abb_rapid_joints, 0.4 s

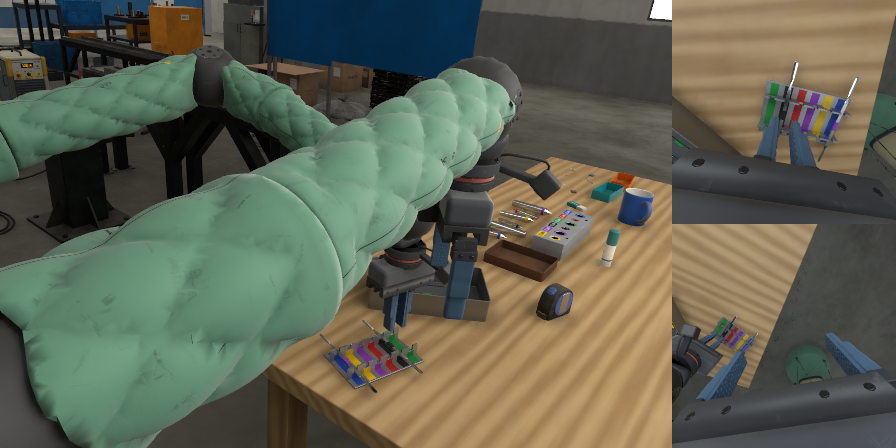R joints 105 12 -90 72 102 -97 61, 874 101 295, 0 0 -100, 0 -100 0, 110. L joints 111 47 -122 93 103 -73 -14, 850 338 73, 0 0 -100, -81 -58 0, 16. Torso joints 610. Camera 754 -448 601, -2 91 -41, 100 5 6
T_ROB_R: MoveAbsJ [104.7,12.0,-90.3,72.5,102.4,-96.6,61.2], vmax, fine, tool0;
T_ROB_R: g_MoveTo 110.0;
T_ROB_L: MoveAbsJ [110.5,46.7,-122.1,92.6,103.2,-72.7,-14.3], vmax, fine, tool0;
T_ROB_L: g_MoveTo 16.0;
Set_torso [609.8];

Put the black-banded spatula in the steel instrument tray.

T_ROB_L: MoveAbsJ [110.7,46.5,-123.1,92.6,103.4,-71.8,-14.4], vmax, fine, tool0;
